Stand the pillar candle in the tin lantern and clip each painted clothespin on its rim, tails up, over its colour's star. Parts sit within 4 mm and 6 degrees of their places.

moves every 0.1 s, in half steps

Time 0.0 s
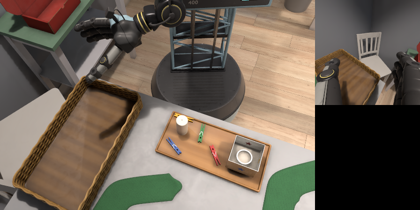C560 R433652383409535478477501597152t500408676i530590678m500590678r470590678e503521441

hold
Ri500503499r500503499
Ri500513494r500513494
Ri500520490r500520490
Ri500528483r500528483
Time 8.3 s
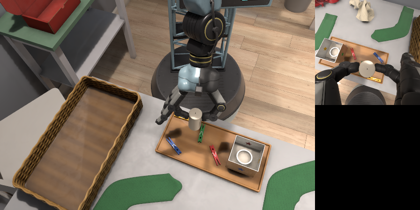C560 R512681338492586449401500516034t500469658i530603673m500527660r470597675e510523432

R553476469500490500500i500504497r500498501
R556482467500488500500
R560490465500488500500
R566498461500486500500
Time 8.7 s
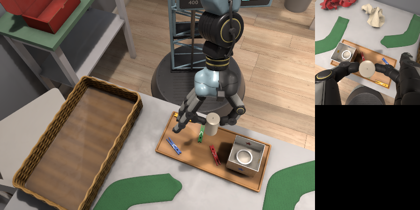C560 R523677332496586449400500508034t500469658i530602674m500527660r470595676e521522431

R576506456500484500500
R580518454500484500500e540520454
R576532456500486500500e521530443
R570546459500486500500e495538434
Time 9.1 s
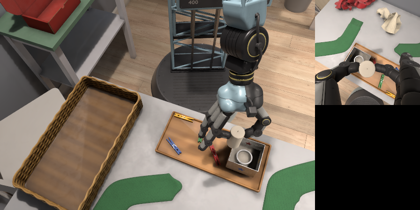C560 R542682321502586449400500496034t500469658i530601674m500527660r470595676e530526421

R552552467498490498500e473542435
R533552480498494498500e461542444
R518540491498496498500e460534458
R506526498e467522474
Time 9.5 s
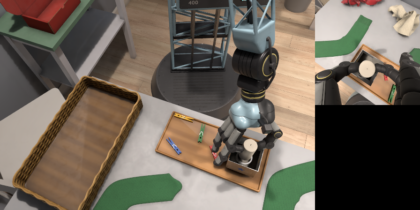C560 R551693316505586449401500490034t500469658i530601674m500527660r470595676e526535409

R500512500e477512485
R498504500e488506495
Re494502498
hold
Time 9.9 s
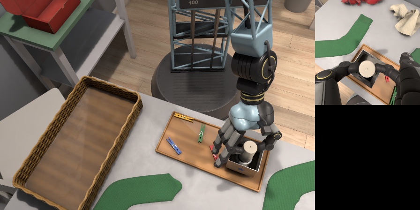C560 R551695316506586449401501490034t500469658i530601674m500527660r470595676e523536407

hold
hold
hold
R500504502
R500508502
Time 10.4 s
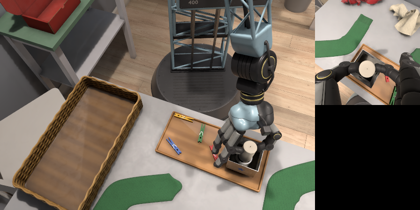C560 R551695316506586449401501490034t500469658i530601674m500527660r470595676e522536406

R500510500
R502508500
R502508500
R500510500
